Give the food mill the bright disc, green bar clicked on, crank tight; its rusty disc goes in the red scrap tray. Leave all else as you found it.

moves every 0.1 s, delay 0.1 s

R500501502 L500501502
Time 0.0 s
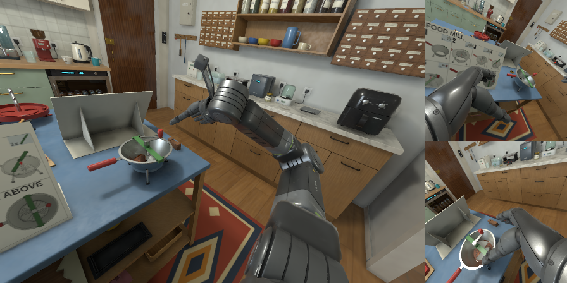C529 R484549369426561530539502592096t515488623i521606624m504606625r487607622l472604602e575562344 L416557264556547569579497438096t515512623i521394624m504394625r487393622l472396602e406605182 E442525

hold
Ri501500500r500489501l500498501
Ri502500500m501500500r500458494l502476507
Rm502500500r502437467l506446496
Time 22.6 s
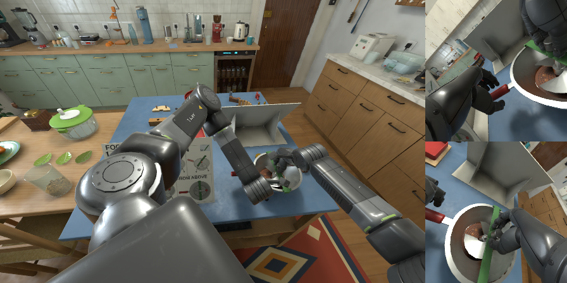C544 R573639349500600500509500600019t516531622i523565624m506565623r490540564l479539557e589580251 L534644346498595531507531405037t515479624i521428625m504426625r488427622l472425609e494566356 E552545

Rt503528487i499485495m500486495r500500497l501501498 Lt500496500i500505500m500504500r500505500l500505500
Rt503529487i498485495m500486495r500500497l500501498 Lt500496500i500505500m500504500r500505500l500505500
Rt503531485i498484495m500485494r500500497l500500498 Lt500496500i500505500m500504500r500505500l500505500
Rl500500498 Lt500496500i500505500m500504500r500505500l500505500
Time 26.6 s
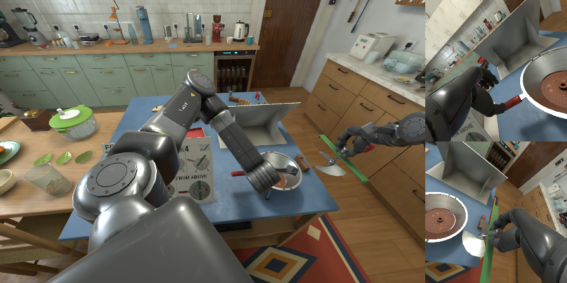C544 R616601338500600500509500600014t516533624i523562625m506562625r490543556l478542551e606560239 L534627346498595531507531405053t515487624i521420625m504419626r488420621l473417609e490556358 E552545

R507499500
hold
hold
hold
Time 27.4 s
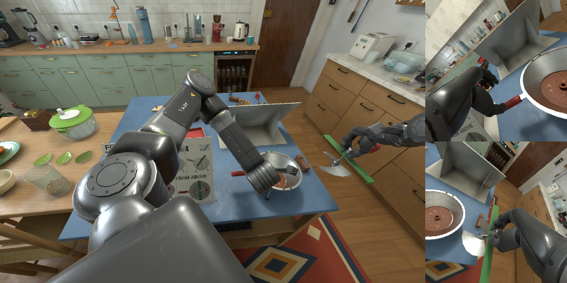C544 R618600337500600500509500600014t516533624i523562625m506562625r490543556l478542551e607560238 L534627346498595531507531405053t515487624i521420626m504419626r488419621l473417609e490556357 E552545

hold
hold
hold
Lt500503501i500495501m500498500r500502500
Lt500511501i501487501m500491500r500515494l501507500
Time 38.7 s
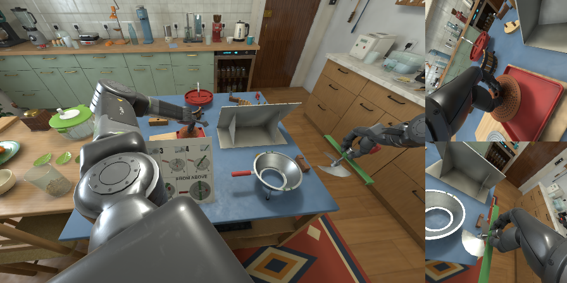C544 R618601337500600500509500600014t516533624i523562625m506562625r490543556l478542551e607560238 L468650425479597512477507403012t514470624i523445625m506440625r490457556l478458551e433558349 E552545

L506524499
L506526499
L504524499
L503519500
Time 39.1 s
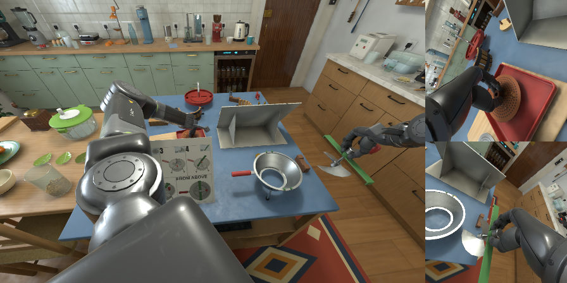C544 R618601337500600500509500600014t516533624i523562625m506562625r490543556l478542551e607560238 L470659424479597512477507403012t514470624i523445625m506440625r490457556l478458551e439560351 E552545

L502515500t502489497i499505498m500505498
Lt500497500i500501500m500501500
Lt500501500i500499500m500499500
Rt499514496 Lt500501500i500498500m500498500
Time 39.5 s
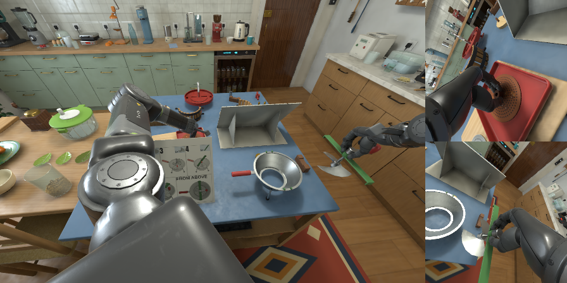C544 R618601337500600500509500600014t516533624i523562625m506562625r490543556l478542551e607560238 L470663424479597512477507403014t514471624i524444626m506440625r490457556l478458551e442563353 E552545

Lt500501500i500498500m500498500
Lt500502500i500498500m500498500
L501501501t501505500i500492500m500495500r500501502l500501501
Lt501504500i500488500r500502506l501503503
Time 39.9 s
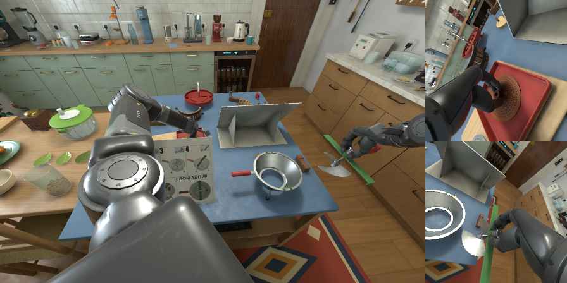C544 R618601337500600500509500600014t515533624i523562625m506562625r490543556l478542551e607560238 L470663424479597512477507403019t514474624i524442626m506437625r490457556l478458551e443563353 E552545

Lt501501500i500492500r500502506l501502505
L501501500t501500500i500497500r500502504
Lm500499500r500501503l500500502
Lt502500500r500500502l500500502
Lr500500502
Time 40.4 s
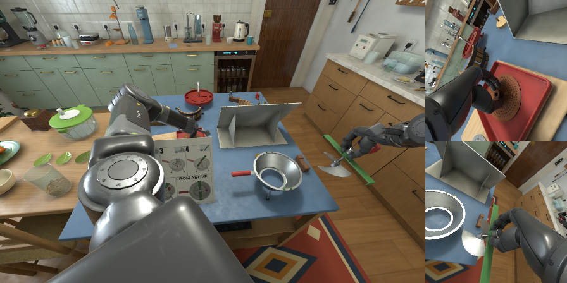C544 R618601337500600500509500600014t515533624i523562625m506562625r490543556l478542551e607560238 L470663424479597512477507403028t514475624i524432626m506433625r490460563l479461556e443563353 E552545

Lr500500502l500500502
Lr500500502
Ll500500502
Lt502503501i500498500m500498500
Rt501515495 L501489501t502506501i500496500m500495500
L500473501500499500500t502507501
L494467498500493500500t500503500
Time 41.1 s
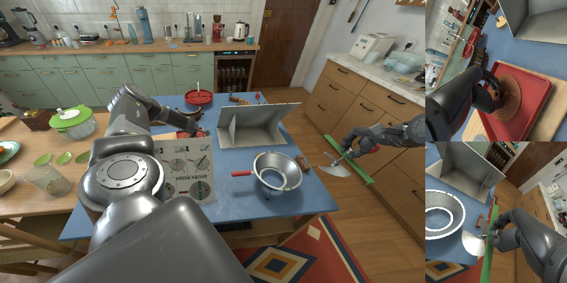C544 R618601337500600500509500600014t516533624i523562625m506562625r490543556l478542551e607560238 L470662424479597512477507403032t516478625i524430626m506430625r490460566l478461559e441562353 E552545

L486473494500487500500t499499500
L481484492500482500500t499497499
L479495492500481499500
L479501491500480499500
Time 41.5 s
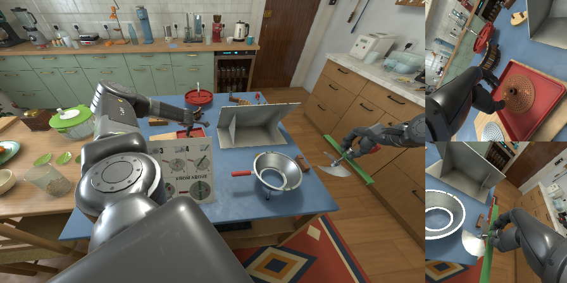C544 R618600337500600500509500600014t516533624i523562625m506562625r490543556l478542551e607560238 L465650422477597508494507400036t516479625i524428626m506428625r490460566l478461559e433558349 E552545

L479502491500480500500t499500500
L480502491500481500500
L479502491500481500500
L478502491499480500500
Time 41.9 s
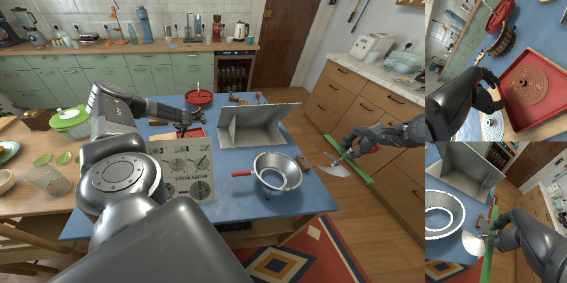C544 R618601337500600500509500600014t516533624i523562625m506562625r490543556l478542551e607560238 L455651418477597502522507403035t515478624i524428626m506428625r490460566l478461559e431558348 E552545

L478502491499480500500
L479502492500481500500
L479502491500481500500
L479502491500480500500
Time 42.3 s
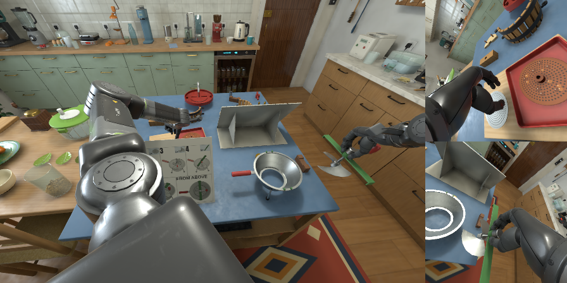C544 R618601337500600500509500600014t516533624i523562625m506562625r490543556l478542551e607560238 L446651414478598495549507413035t515478624i524428626m506428625r490460566l478461559e430558347 E552545

L479502491500480500500
L480502492500481500500
L479502492500481500500
L480502492500482500500
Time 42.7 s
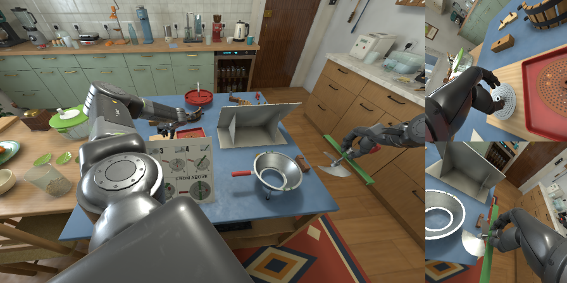C544 R618601337500600500509500600014t516533624i523562625m506562625r490543556l478542551e607560238 L436652410481598490571506430035t515478624i524428626m506428625r490460566l478461559e430558347 E552545

L482502492500484500500
L487502494500487500500
L490501495500490500500
L495501498500495500500
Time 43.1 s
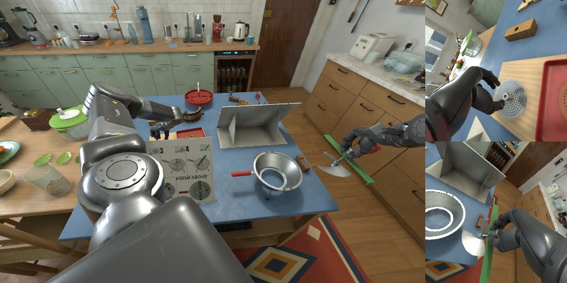C544 R618601337500600500509500600014t516533624i523562625m506562625r490543556l478542551e607560238 L429652406485598486586506449035t515478624i524428626m506428625r490460566l478461559e430559347 E552545

hold
hold
L502500500
Rt502515495 Lm500501500
L501507500
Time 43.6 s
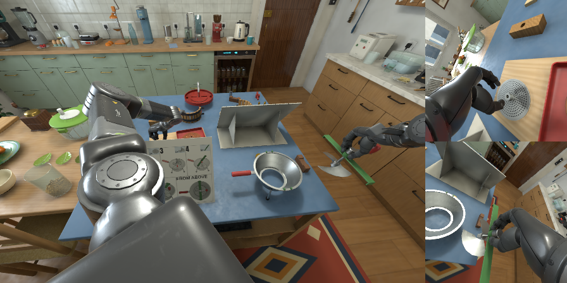C544 R619601337500600500509500600014t516533624i523562625m506562625r490543556l478542551e607560238 L427652406486598485588506453035t515478624i524428626m506428625r490460566l478461559e430559347 E552545

L500517499
L500523499
L500523499
L500519500
